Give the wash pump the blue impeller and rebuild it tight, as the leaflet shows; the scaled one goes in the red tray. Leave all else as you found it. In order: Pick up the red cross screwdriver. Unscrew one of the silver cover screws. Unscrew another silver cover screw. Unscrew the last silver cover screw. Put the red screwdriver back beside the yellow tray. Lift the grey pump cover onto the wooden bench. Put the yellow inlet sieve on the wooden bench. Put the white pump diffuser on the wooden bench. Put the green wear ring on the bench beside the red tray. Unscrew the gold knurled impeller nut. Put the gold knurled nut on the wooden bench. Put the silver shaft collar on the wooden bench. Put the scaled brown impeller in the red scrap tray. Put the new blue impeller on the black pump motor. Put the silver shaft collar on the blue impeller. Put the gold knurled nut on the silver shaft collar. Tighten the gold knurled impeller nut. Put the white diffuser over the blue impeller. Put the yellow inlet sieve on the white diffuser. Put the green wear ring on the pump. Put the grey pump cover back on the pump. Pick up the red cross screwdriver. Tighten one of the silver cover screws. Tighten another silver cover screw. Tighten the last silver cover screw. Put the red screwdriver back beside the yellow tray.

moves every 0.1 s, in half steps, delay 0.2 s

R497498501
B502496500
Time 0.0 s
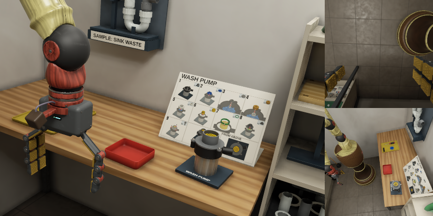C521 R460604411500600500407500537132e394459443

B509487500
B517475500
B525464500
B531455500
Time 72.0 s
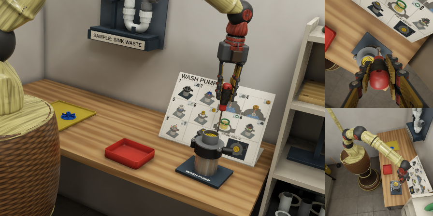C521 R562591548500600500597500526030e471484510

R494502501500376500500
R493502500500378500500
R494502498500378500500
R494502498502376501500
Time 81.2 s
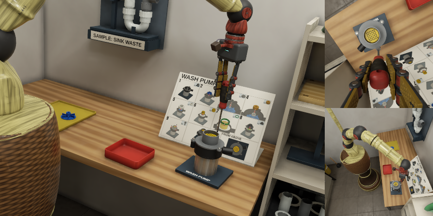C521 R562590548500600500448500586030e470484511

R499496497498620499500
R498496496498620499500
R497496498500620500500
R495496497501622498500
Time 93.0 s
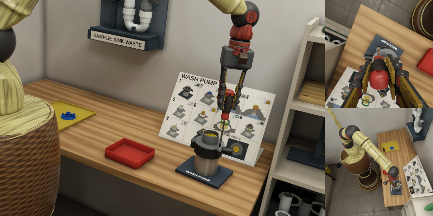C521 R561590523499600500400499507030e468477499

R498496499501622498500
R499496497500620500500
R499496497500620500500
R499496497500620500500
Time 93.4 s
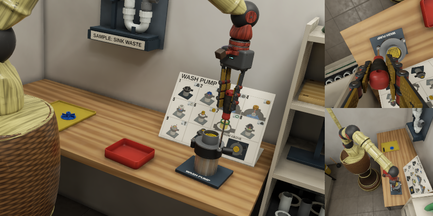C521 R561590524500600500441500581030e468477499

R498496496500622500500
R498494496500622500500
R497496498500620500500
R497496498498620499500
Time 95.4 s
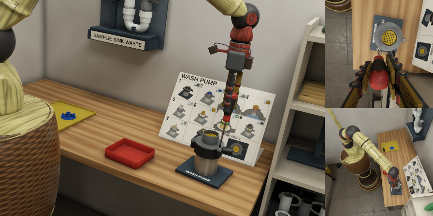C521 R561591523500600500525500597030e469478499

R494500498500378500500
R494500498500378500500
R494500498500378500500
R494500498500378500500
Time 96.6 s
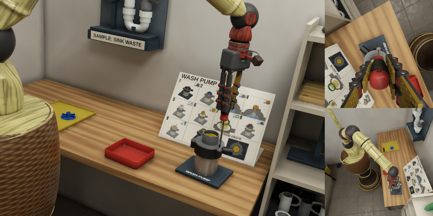C521 R561591523500600500430500429030e468478499

R495500497501424498500
hold
R496500499498494499500
hold
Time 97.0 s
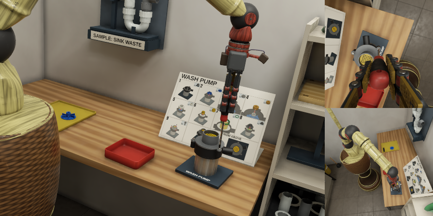C521 R560591523500600501487501401030e468478498

R497500498
hold
R497494498
R497488498500508500500
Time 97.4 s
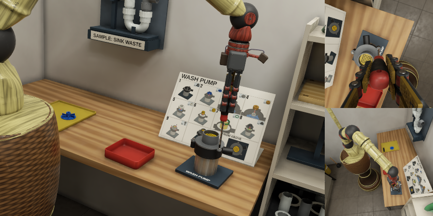C521 R560591523500600500488500401030e468478498

R496486499500548500500
R496488499498592499500
R497492501498616499500
R497494501500620500500
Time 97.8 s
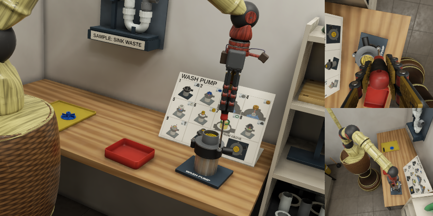C521 R560590523500600500466500406030e468477498

R499496502500620500500
R497498501500620500500
R497496501500620500500
R497494501500620500500
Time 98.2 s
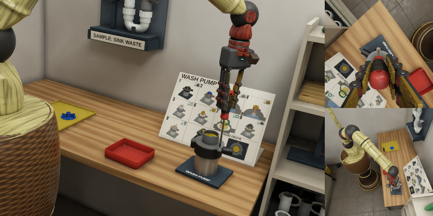C521 R561590523500600500406500465030e468477498

R498494499500620500500
R498496499500622500500
R499498497500622500500
R501496498498620499500
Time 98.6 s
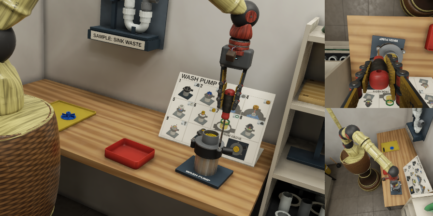C521 R561590523500600500412500548030e468477499

R499496497498620499500
R498496499500620500500
R497496498500620500500
R498494496500622500500
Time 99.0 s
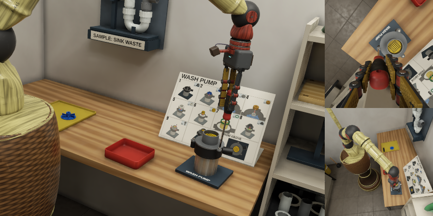C521 R561590523500600500481500598030e468478499

R498494496500622500500
R498496496500620500500
R497496498498620499500
R495496497498620499500
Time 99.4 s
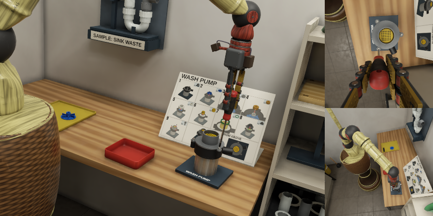C521 R561590523499600500563500578030e469478498

R494496498499622497500
R495498497501614498500
R497502498500572500500
R497508498500520500500
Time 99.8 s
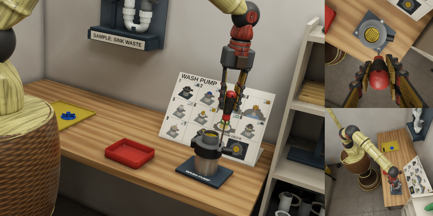C521 R561590523500600500600500503030e468477498

R497506501500456500500
R497500501500408500500
R497500501500384500500
R496500499500378500500
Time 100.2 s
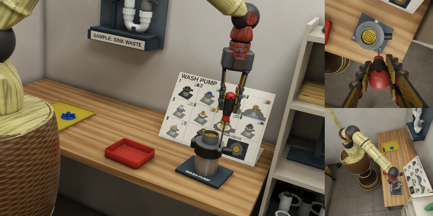C521 R561591523500600500600500503030e469478498

R496500499500378500500
R496500499500378500500
R496500499500376500500
R496500499500376500500
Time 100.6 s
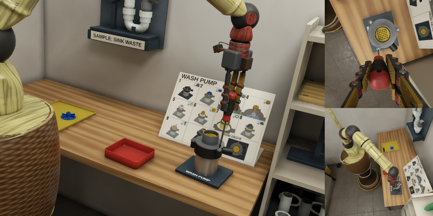C521 R561591523500600500563500577030e469478499

R496500499500378500500
R496500499500378500500
R496500499500376500500
R494500498500376500500
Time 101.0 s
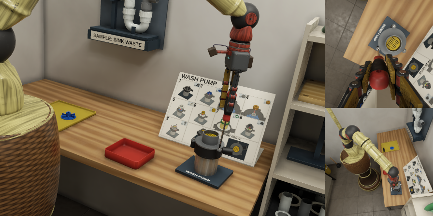C521 R561591523500600500482500598030e469478499

R494500498500378500500
R494500498498378499500
R494500498498376499500
R495500497500376500500
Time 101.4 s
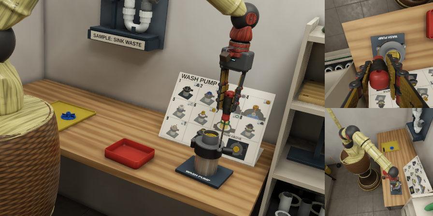C521 R561591524500600501413500549030e469478499

R495500497500378500500
R495500497500378500500
R495500497498376499500
R495500497498376499500
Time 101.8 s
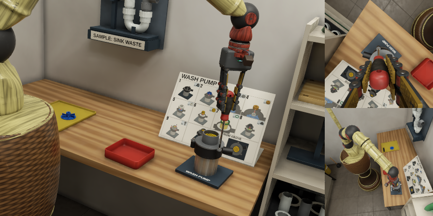C521 R561591523500600500406500465030e469478498

R496500495501378498500
R496500495501386498500
R498500496500426500500
R497500498498468499500
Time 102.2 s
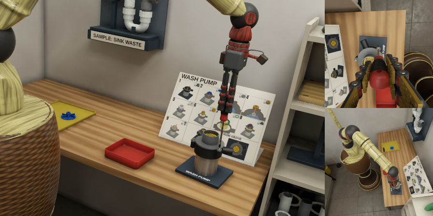C521 R560591523500600500466500406030e468478498

hold
hold
R497494498
R497488498500508500500
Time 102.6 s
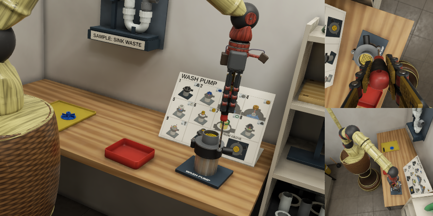C521 R561591523500600500488500401030e468478498

R496486499500548500500
R496488499498592499500
R496494502498616499500
R497494501500620500500
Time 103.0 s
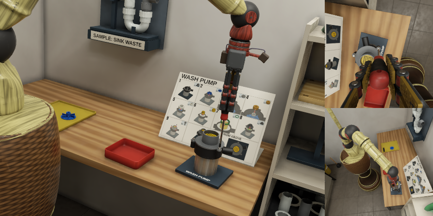C521 R560590523500600500466500406030e468477498

R499496502500620500500
R498496499500620500500
R497496501500620500500
R497494501500620500500
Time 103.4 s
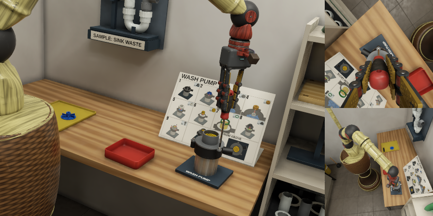C521 R561590523500600500406500465030e468477498

R498496499498620499500
R500496500498622499500
R500496500500622500500
R498496499500620500500
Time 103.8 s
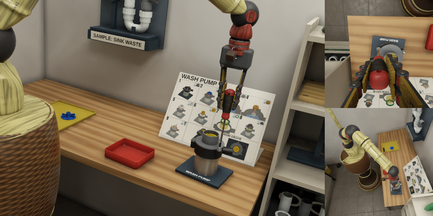C521 R561590523500600500412500548030e468477499

R498496496500620500500
R498496496500620500500
R498494496500622500500
R498496496500622500500
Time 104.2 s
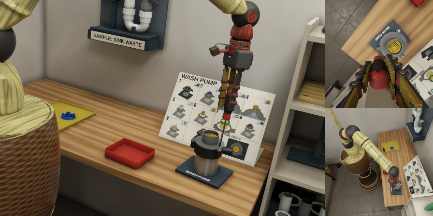C521 R561590523500600500481500598030e468478499

R498496496498620499500
R497496498498620499500
R497496498501620498500
R497496498501620498500
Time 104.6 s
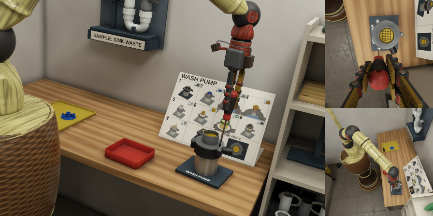C521 R561590523499600500562501578030e469478498

R495494497500622500500
R495496497500614500500
R497504498500572500500
R497510498500520500500
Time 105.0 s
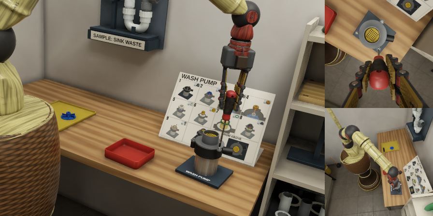C521 R561590523500600500600500503030e468477498

R496506499500456500500
R497500501500408500500
R497500501500384500500
R497500501500378500500
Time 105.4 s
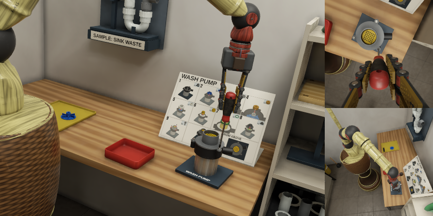C521 R561591523500600500600500503030e469478498

R496500499500376500500
R496500499500376500500
R496500499500378500500
R496500499500378500500
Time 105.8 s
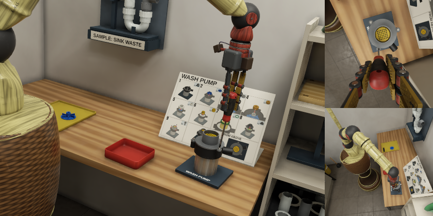C521 R561591523500600500563500578030e469478498

R496500499500378500500
R496500499500376500500
R494500501500376500500
R493500500500376500500
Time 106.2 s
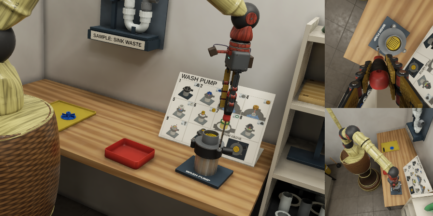C521 R561591523500600500482500598030e469478498

R494500498500378500500
R494500498500378500500
R494500498500378500500
R494500498500376500500
